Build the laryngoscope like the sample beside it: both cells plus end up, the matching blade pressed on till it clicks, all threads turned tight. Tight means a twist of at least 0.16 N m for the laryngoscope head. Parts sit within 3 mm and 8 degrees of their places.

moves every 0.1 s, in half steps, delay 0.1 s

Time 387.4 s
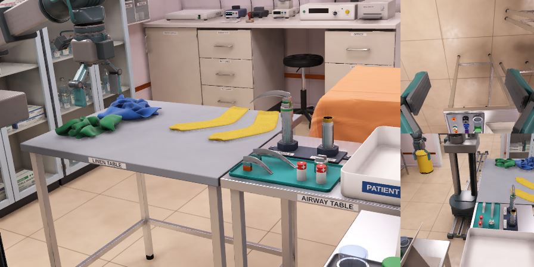C518 R439574524500600500552500586096e420524538

hold
B505500500
B517500500
B533500500
B546501499
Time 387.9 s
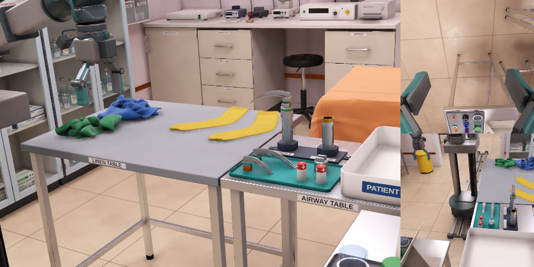C518 R444574520500600500552500586096e426524535

B554501499
B555501499
B550501500
B539500500
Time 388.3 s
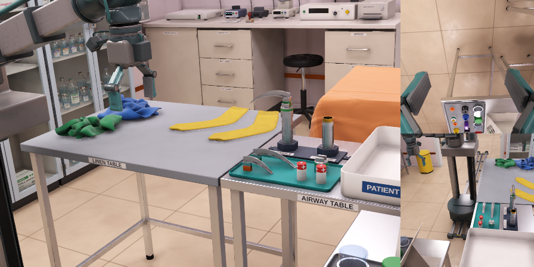C518 R464575508500600500552500585096e445524523

B523500500
hold
hold
hold
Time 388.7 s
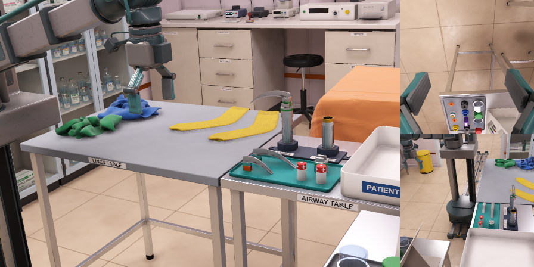C518 R469574506500600500552500585096e450524520

hold
hold
hold
hold
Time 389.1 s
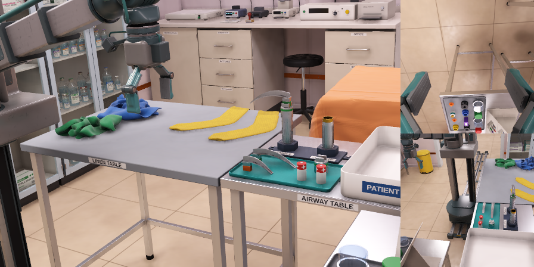C518 R469574506500600500552500585096e450524520

hold
R515510513
R532520529500500500493
R559538553
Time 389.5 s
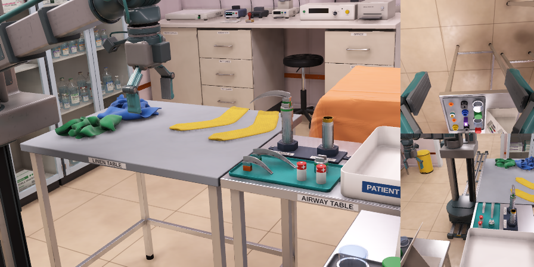C518 R471576507500600500552500585096e452525522

R580552572500500500488
R594562588
R602568595500500500495
R605568598
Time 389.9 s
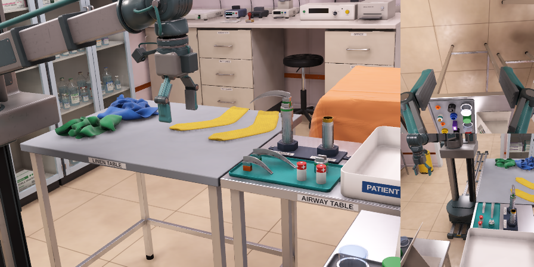C518 R486586521500600500552500585079e465534534

R605570598500500500495
R605570598
R605570598502500499494
R607570597
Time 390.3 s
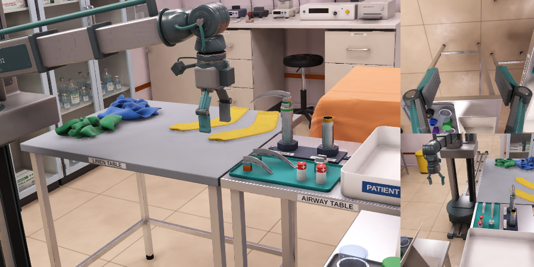C518 R504598538499600500552501585069e482544548

R607568597501500497494
R607570597
R605570598499500498495
R605570598
